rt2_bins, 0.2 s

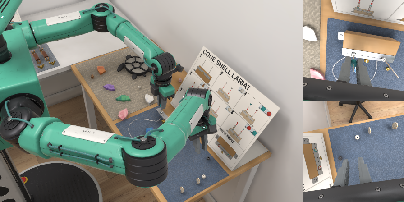R 612 -391 99, 3 -26 -97, -99 -10 0, 19. L 581 -132 100, 0 0 -100, 9 -100 0, 13. Base. Camera 147 -953 1025, 31 65 -70, 91 -42 1

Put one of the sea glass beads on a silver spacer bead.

0 128 128 128 128 128 128 211 128 127 113 128 128 128 255 128 128 128
